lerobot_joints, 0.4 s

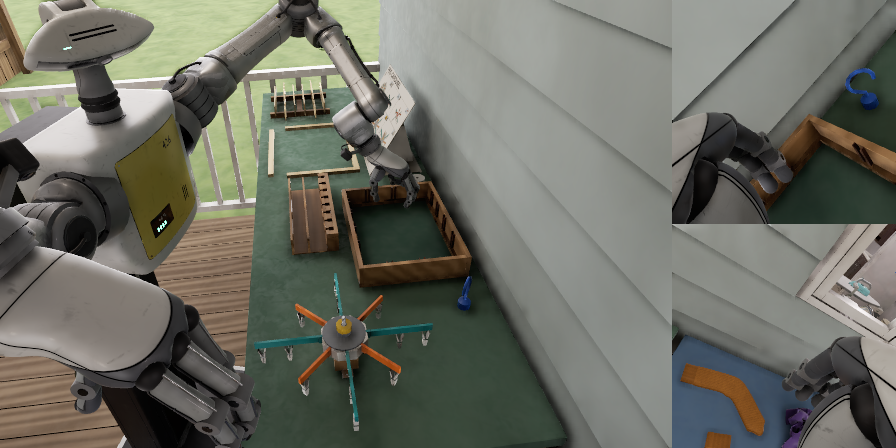R joints 6 97 43 112 99 -99 28, 443 -531 547, 0 0 -100, 100 0 0, 104, tips 9 -10 133, 25 112 135, 7 113 135, -11 113 131. L joints 106 80 -124 117 -124 36 -105, 561 314 179, 0 0 -100, -100 6 0, 65, tips 12 -10 134, 26 -91 135, 7 -92 136, -11 -44 72. Torso joints 771. Base. Camera 615 -701 852, -16 79 -59, 98 17 -4
{"right_j1.pos": 5.6, "right_j2.pos": 96.5, "right_j3.pos": 43.5, "right_j4.pos": 112.3, "right_j5.pos": 98.9, "right_j6.pos": -98.9, "right_j7.pos": 28.4, "right_grip.pos": 100, "right_thumb_x.pos": 8.8, "right_thumb_y.pos": -10.0, "right_thumb_z.pos": 133.1, "right_index_x.pos": 24.9, "right_index_y.pos": 112.3, "right_index_z.pos": 134.9, "right_middle_x.pos": 6.5, "right_middle_y.pos": 112.7, "right_middle_z.pos": 135.3, "right_ring_x.pos": -11.4, "right_ring_y.pos": 113.1, "right_ring_z.pos": 131.3, "left_j1.pos": 106.2, "left_j2.pos": 79.8, "left_j3.pos": -123.6, "left_j4.pos": 116.7, "left_j5.pos": -123.9, "left_j6.pos": 36.0, "left_j7.pos": -105.0, "left_grip.pos": 63, "left_thumb_x.pos": 12.0, "left_thumb_y.pos": -10.1, "left_thumb_z.pos": 133.8, "left_index_x.pos": 25.6, "left_index_y.pos": -91.5, "left_index_z.pos": 135.1, "left_middle_x.pos": 6.9, "left_middle_y.pos": -91.9, "left_middle_z.pos": 135.6, "left_ring_x.pos": -10.7, "left_ring_y.pos": -43.8, "left_ring_z.pos": 71.6, "t1.pos": 771.3, "forward.pos": 0.0, "left.pos": 0.0, "turn_left.pos": 0.0}

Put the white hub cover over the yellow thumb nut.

{"right_j1.pos": 5.6, "right_j2.pos": 96.6, "right_j3.pos": 43.4, "right_j4.pos": 112.3, "right_j5.pos": 98.9, "right_j6.pos": -98.9, "right_j7.pos": 28.4, "right_grip.pos": 100, "right_thumb_x.pos": 8.8, "right_thumb_y.pos": -9.9, "right_thumb_z.pos": 133.1, "right_index_x.pos": 24.9, "right_index_y.pos": 112.2, "right_index_z.pos": 134.9, "right_middle_x.pos": 6.5, "right_middle_y.pos": 112.7, "right_middle_z.pos": 135.4, "right_ring_x.pos": -11.4, "right_ring_y.pos": 113.0, "right_ring_z.pos": 131.4, "left_j1.pos": 101.6, "left_j2.pos": 88.9, "left_j3.pos": -123.3, "left_j4.pos": 105.3, "left_j5.pos": -112.2, "left_j6.pos": 31.7, "left_j7.pos": -121.5, "left_grip.pos": 63, "left_thumb_x.pos": 12.0, "left_thumb_y.pos": -10.2, "left_thumb_z.pos": 133.7, "left_index_x.pos": 25.5, "left_index_y.pos": -91.6, "left_index_z.pos": 135.1, "left_middle_x.pos": 6.9, "left_middle_y.pos": -91.9, "left_middle_z.pos": 135.7, "left_ring_x.pos": -10.7, "left_ring_y.pos": -43.8, "left_ring_z.pos": 71.7, "t1.pos": 771.3, "forward.pos": 0.0, "left.pos": 0.1, "turn_left.pos": 0.0}
